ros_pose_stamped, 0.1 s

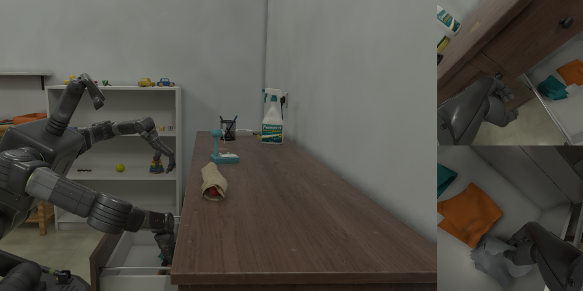R 558 -60 395, -45 0 -90, 90 0 -45, 0, tips 15 38 125, 22 52 126, 4 53 126, -13 47 122, -28 49 109. L 504 357 692, -10 -1 -99, -99 0 10, 22, tips 15 -28 124, 21 -66 125, 4 -66 125, -12 -66 122, -28 -67 110. Base. Camera 706 -1235 1108, 3 98 -18, 100 -3 1
right_pose: {position: {x: 0.5582, y: -0.0595, z: 0.3946}, orientation: {x: -0.688, y: -0.689, z: 0.162, w: 0.162}}
right_gripper: {position: 0.0000}
right_thumb: {thumb_x: 0.0151, thumb_y: 0.0384, thumb_z: 0.1252}
right_index: {index_x: 0.0218, index_y: 0.0519, index_z: 0.1262}
right_middle: {middle_x: 0.0044, middle_y: 0.0527, middle_z: 0.1259}
right_ring: {ring_x: -0.0128, ring_y: 0.0470, ring_z: 0.1221}
right_little: {little_x: -0.0275, little_y: 0.0491, little_z: 0.1090}
left_pose: {position: {x: 0.5039, y: 0.3566, z: 0.6919}, orientation: {x: 0.705, y: -0.707, z: -0.034, w: 0.039}}
left_gripper: {position: 0.0223}
left_thumb: {thumb_x: 0.0152, thumb_y: -0.0284, thumb_z: 0.1240}
left_index: {index_x: 0.0209, index_y: -0.0657, index_z: 0.1249}
left_middle: {middle_x: 0.0041, middle_y: -0.0658, middle_z: 0.1250}
left_ring: {ring_x: -0.0124, ring_y: -0.0659, ring_z: 0.1216}
left_little: {little_x: -0.0277, little_y: -0.0674, little_z: 0.1095}
base: {forward: 0.0000, left: 0.0000, turn_left: 0.000}

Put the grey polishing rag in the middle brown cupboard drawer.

right_pose: {position: {x: 0.5637, y: -0.0595, z: 0.3922}, orientation: {x: -0.690, y: -0.691, z: 0.151, w: 0.150}}
right_thumb: {thumb_x: 0.0176, thumb_y: 0.0624, thumb_z: 0.1156}
right_index: {index_x: 0.0194, index_y: 0.0390, index_z: 0.1202}
right_middle: {middle_x: 0.0047, middle_y: 0.0457, middle_z: 0.1223}
right_ring: {ring_x: -0.0127, ring_y: 0.0473, ring_z: 0.1220}
right_little: {little_x: -0.0272, little_y: 0.0492, little_z: 0.1090}
left_pose: {position: {x: 0.5040, y: 0.3568, z: 0.6917}, orientation: {x: 0.705, y: -0.707, z: -0.034, w: 0.039}}
left_thumb: {thumb_x: 0.0152, thumb_y: -0.0285, thumb_z: 0.1240}
left_index: {index_x: 0.0209, index_y: -0.0664, index_z: 0.1248}
left_middle: {middle_x: 0.0041, middle_y: -0.0659, middle_z: 0.1250}
left_ring: {ring_x: -0.0122, ring_y: -0.0662, ring_z: 0.1214}
left_little: {little_x: -0.0276, little_y: -0.0671, little_z: 0.1095}
base: {forward: 0.0000, left: 0.0002, turn_left: 0.000}
